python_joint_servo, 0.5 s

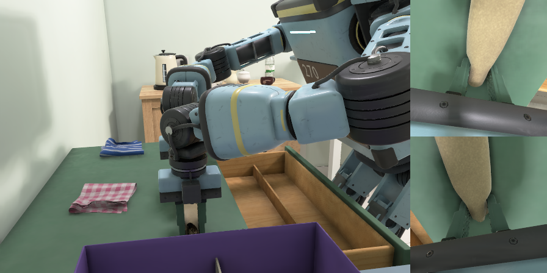R joints 99 -8 -94 63 76 -82 -18, 493 101 795, 0 -1 -100, 100 1 0, 26. L joints 92 56 -84 99 75 -79 -46, 493 322 792, 0 0 -100, -100 -1 0, 26. Torso joints 417. Base. Camera 526 922 1153, -10 -95 -28, -99 12 -4
right.servo_j([1.736, -0.139, -1.644, 1.094, 1.333, -1.424, -0.316])
right.gripper.move(0.026)
left.servo_j([1.601, 0.970, -1.459, 1.724, 1.301, -1.377, -0.794])
left.gripper.move(0.026)
torso.move(0.417)
base.move(0.000, 0.000, 0.000)

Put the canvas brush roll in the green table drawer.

right.gripper.move(0.021)
left.servo_j([1.602, 0.971, -1.458, 1.726, 1.302, -1.379, -0.794])
left.gripper.move(0.020)
